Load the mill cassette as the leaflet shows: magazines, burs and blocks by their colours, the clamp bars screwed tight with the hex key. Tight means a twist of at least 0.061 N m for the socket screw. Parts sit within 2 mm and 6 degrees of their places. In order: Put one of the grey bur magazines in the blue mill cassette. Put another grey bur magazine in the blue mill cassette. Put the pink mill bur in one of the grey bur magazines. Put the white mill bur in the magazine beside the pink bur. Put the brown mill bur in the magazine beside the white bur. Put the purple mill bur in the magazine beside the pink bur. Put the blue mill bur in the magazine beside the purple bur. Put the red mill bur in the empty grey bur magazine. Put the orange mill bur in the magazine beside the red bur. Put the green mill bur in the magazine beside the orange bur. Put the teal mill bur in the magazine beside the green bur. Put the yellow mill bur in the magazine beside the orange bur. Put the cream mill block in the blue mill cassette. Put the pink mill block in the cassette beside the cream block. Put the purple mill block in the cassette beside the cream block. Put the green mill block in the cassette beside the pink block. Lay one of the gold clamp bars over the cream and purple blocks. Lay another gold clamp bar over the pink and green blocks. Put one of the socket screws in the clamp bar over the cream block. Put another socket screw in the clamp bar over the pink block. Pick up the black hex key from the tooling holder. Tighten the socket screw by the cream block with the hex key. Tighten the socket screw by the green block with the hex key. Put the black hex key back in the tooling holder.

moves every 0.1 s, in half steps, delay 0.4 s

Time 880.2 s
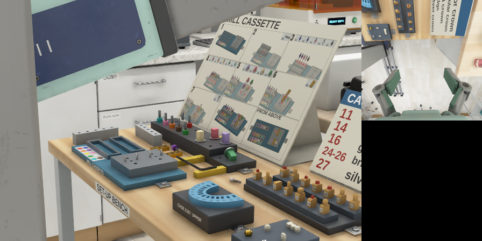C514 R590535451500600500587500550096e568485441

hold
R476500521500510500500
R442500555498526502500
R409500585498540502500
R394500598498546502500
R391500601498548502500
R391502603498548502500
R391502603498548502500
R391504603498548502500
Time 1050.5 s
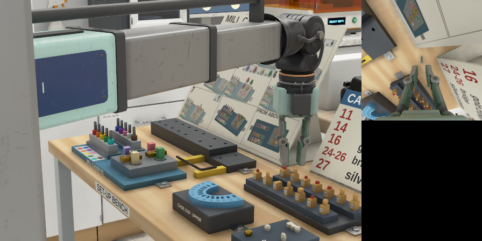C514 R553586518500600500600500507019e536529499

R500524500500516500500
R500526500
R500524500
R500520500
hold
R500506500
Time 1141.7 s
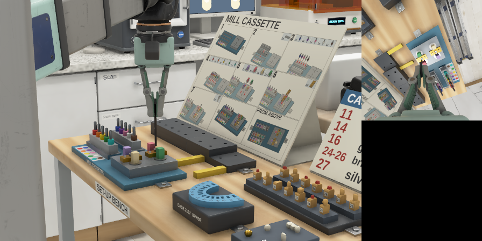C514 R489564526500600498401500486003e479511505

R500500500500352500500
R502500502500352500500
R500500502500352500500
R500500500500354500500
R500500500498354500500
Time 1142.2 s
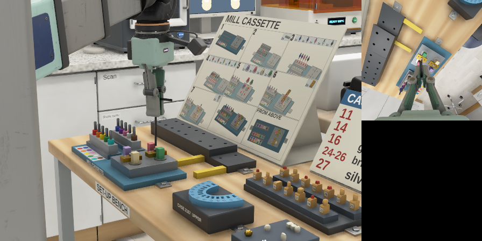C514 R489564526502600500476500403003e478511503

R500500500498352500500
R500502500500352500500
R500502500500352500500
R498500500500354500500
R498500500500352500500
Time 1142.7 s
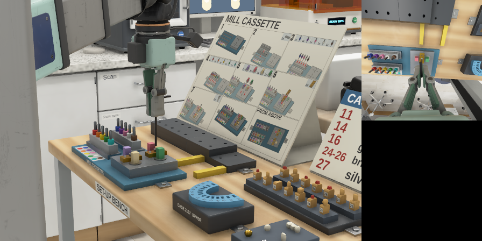C514 R489564526501600501567500426003e479511503

R498500500500352500500
R500500500500352500500
R500500500500354500500
R500500500500354500500
R500500500500352500500
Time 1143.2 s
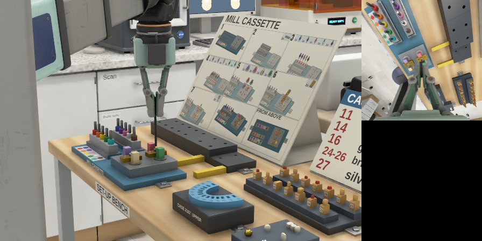C514 R489564526499600502593500536003e480511503

R500500500500352500500
R500502500500360500500
R500508500500402500500
R500514500500456500500
R500512500500532500500
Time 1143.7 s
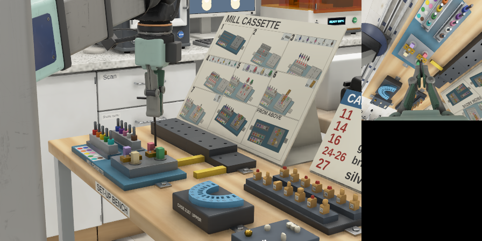C514 R489564526498600500522500597003e480511504

R500506500500592500500
R500502500500632500500
R500502500500646500500
R500502500500650500500
R500502500500652500500
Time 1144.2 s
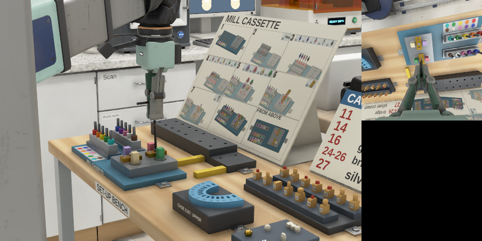C514 R489566526498600499472500596003e480512504

R500502500500652500500
R500502502500652500500
R500502502500650500500
R500502500500650500500
R502502500500650500500
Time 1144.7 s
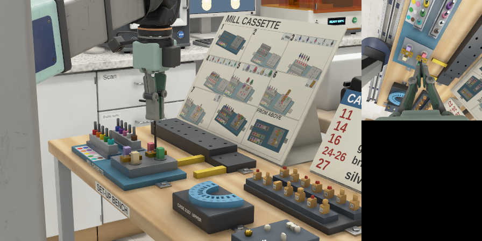C514 R489566526499600501571500570003e480512503

R502502500500652500500
R500502500500652500500
R500500500500652500500
R500500500500652500500
R500500500500652500500
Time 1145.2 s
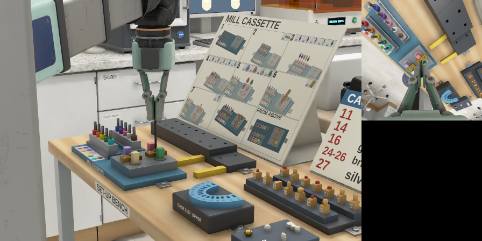C514 R489566526501600502594500467003e479512503

R500500500502650500500
R500500498502650500500
R500500498502650500500
R500500500500652500500
R500500500500652500500
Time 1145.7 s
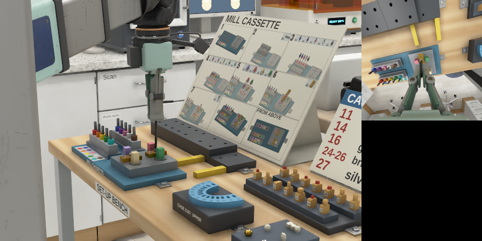C514 R489566526502600500510500401003e478512504

R500500500500652500500
R500500500502652500500
R500500500502644500500
R500500500500602500500
R500500502500554498500
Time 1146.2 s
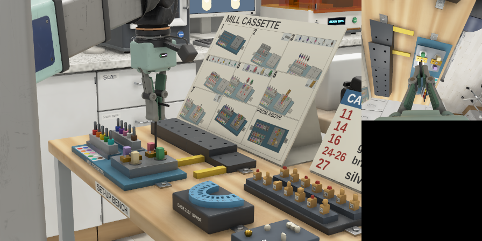C514 R489566526501600498415500447003e479512504

R500500500500520498500
hold
R502500500
hold
R502500500500486498500
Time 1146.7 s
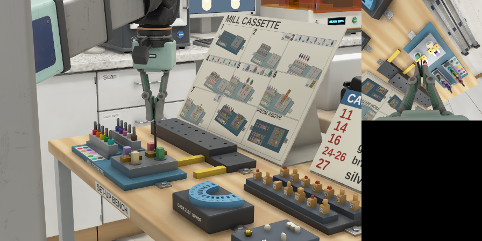C514 R489566526499600498402499521004e480512504

R502500500500458498500
R502494500500446498500
R500482500
R500476502500464500500
R503478508500444500500
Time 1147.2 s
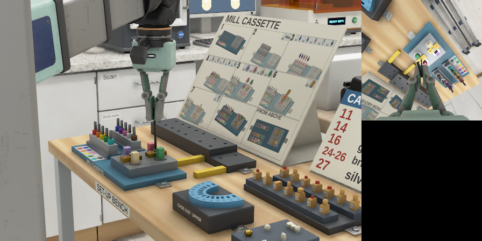C514 R489566526500600498401500514003e479512504

R508486517500418502500
R511490527500404502500
R514492539500400502500
R519496548502398502500
R523498558502398502500
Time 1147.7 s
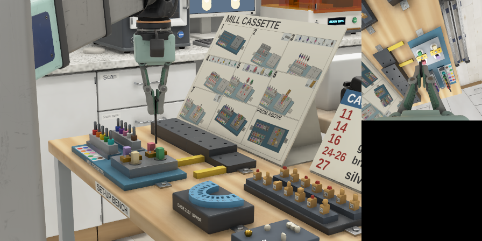C514 R490563527501600498404500473003e480509505

R525498564502398500500
R528500569502398500500
R528500571502396500500
R528502571500396500500
R528504571500398500500
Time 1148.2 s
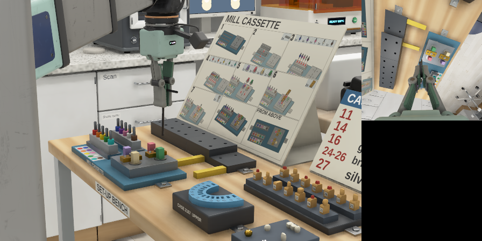C514 R493562536500600499442500419003e483508513

R528506569502398500500
R525508566502398500500
R523508558502398498500
R520510550502398498500
R516512538502398498500
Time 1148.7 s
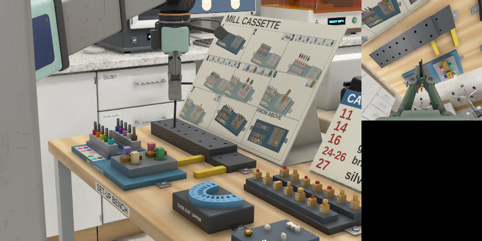C514 R499562552500600500514500401003e488508527

R511512529502396498500
R508516517500414498500
R503522508500448500500
R500526502500478500500
R500526500
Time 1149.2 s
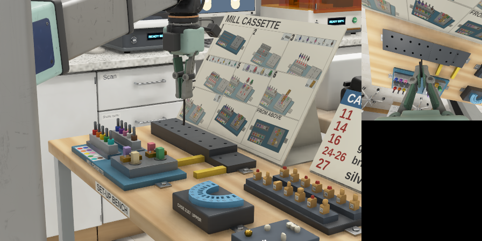C514 R503564563501600502583500444003e493510540

R500518500
R500510500
hold
hold
hold
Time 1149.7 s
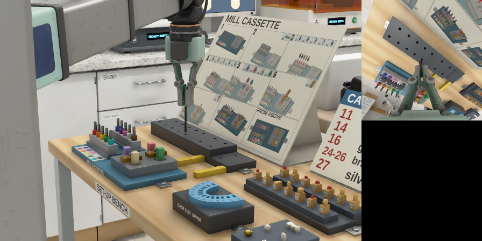C514 R504569564500600502594500465003e494515540

R500514500
R500526500
R500532500
R500530500
R500520500
hold
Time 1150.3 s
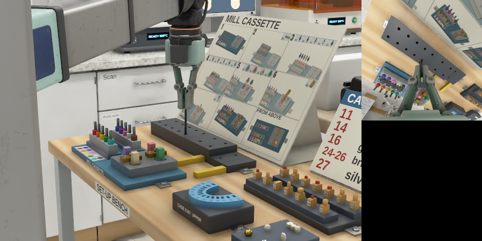C514 R504572564500600502594500465003e494517540

hold
hold
R500500500500500500512
hold
hold
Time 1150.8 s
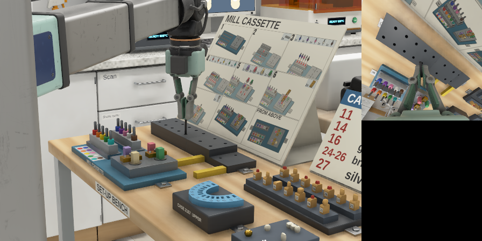C514 R504576564500600502594500465003e494520540

hold
R500496500
R500480500
R500464500
R500450500
R500448500498496498506
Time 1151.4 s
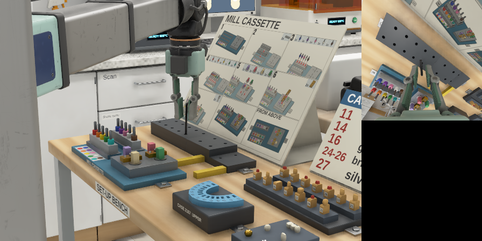C514 R504576564500600502594500465018e494520540

R498454500490474483500
R496464502482450468500
R489476505473434459500
R485484506467428455500
R479492508461428456500
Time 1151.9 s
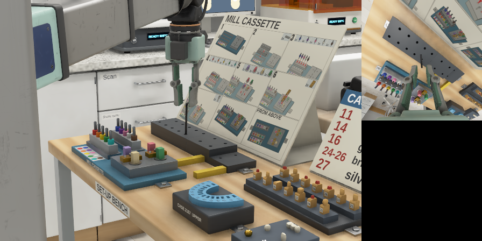C514 R504566564503600501595497468024e493512541

R475498511455430457500
R473506511449432459500
R473512511445436462500
R475520511440438464500
R477528509436442467500
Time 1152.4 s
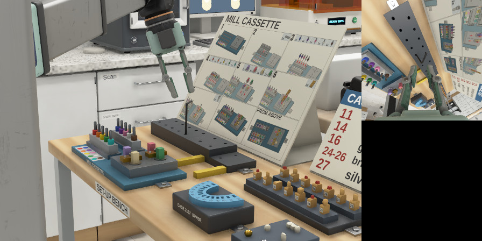C514 R500563566537592487591466523024e473513549

R483536508430446468500
R491544505426450470500
R500550500424456472500
R510556497425462474500
R521548492446474482500
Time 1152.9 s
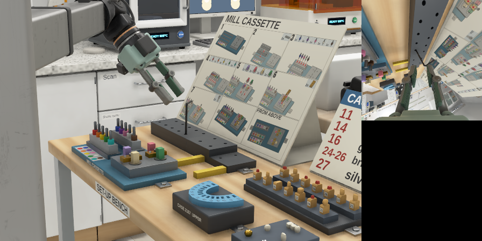C514 R495567568568569475559468574024e453528557

R531536488
R535522486
R531514487
R519510492
hold
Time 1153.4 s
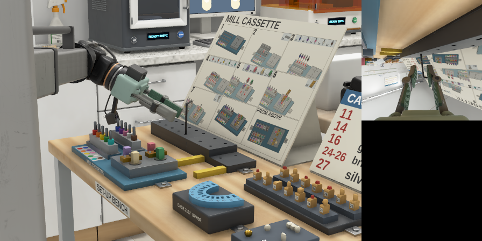C514 R498578567585543469535500594024e447551560

hold
hold
R500500500500500500476
hold
hold
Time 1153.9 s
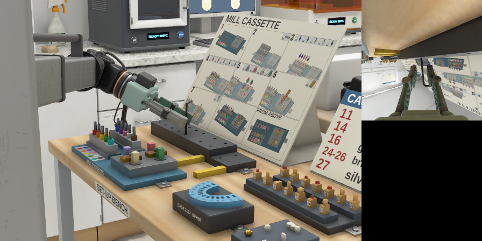C514 R502580565585542469534500594024e450552558

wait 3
R500498500
R500482500
R500462500
R500448500
R500446498504500502500
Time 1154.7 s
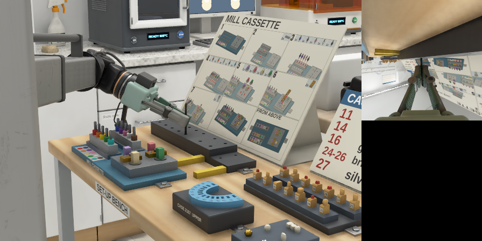C514 R502580565585542469534500594004e450552558

R501462490526502517500
R503482475550504537500
R507498451568510553500
R508508429573514560500
R510518408570518565500
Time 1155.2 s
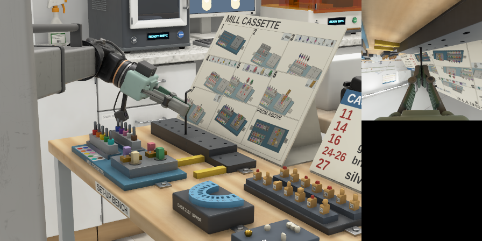C514 R502571565585544469534499594004e451543557

R510524394566520567500
R512532388562522572500
R511538386559526574500
R510544394553528577500
R508548407547528579500
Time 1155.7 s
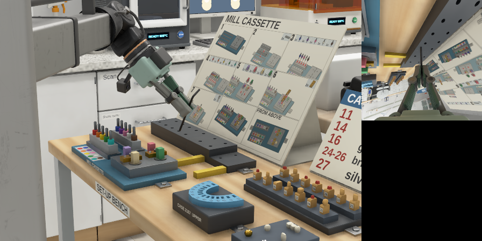C514 R504572552557582493549473583004e467525528

R504550429542528584500
R503552451535526581500
R501546474523518558500
R499540488512508531500
R498524496
